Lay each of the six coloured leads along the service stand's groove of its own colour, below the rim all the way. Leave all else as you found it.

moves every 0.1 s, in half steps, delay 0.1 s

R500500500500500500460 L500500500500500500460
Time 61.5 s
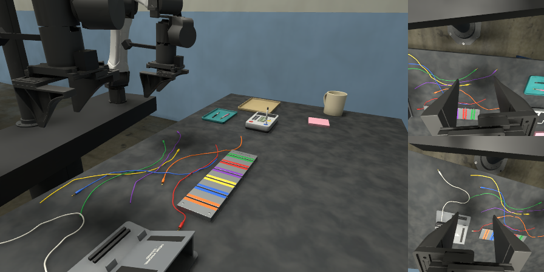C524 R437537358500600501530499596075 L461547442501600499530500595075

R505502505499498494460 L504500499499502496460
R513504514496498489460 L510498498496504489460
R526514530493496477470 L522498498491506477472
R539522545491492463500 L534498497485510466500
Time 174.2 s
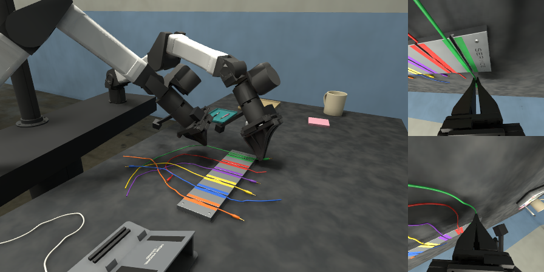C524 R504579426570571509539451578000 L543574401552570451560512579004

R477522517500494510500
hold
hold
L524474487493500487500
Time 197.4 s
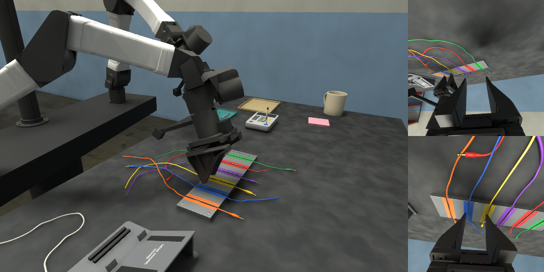C524 R505576377538589474542508590043 L503556434553566447572497569043

R411406471500470467500
R383442466496472470500
R373476468495474476500
R376502471493478485500
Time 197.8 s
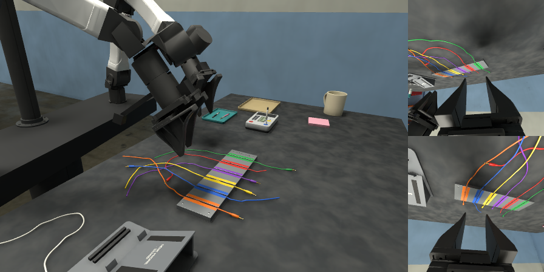C524 R490557372561578483526501597043 L503556434553566447572497569043

R395510476494484489500
R429508483496488491500
R458502492498492492500
R481498496
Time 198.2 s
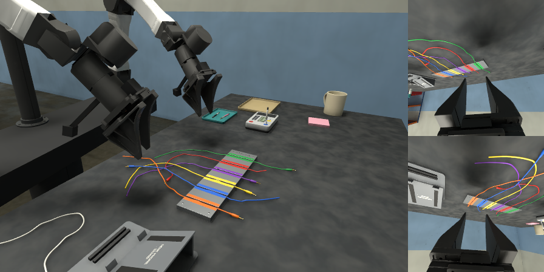C524 R472558368568572487516503599043 L503556434553566447572497569043

hold
hold
hold
hold
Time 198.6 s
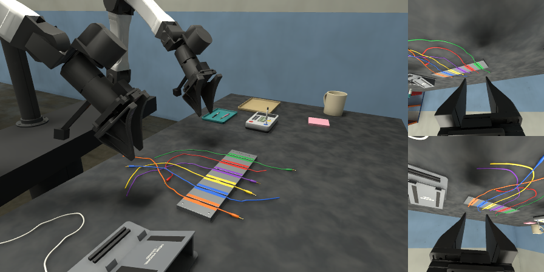C524 R468559368570570488514503599043 L503556434553566447572497569043

hold
hold
hold
hold
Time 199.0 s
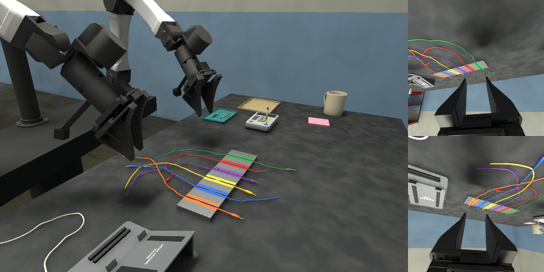C524 R468559368570571488514503599043 L503556434553566447572497569043

hold
hold
hold
hold
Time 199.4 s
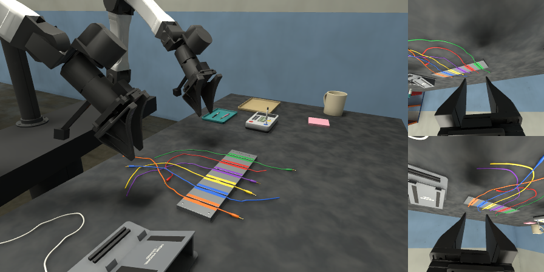C524 R468559368570571488514503599043 L503556434553566447572497569043

done
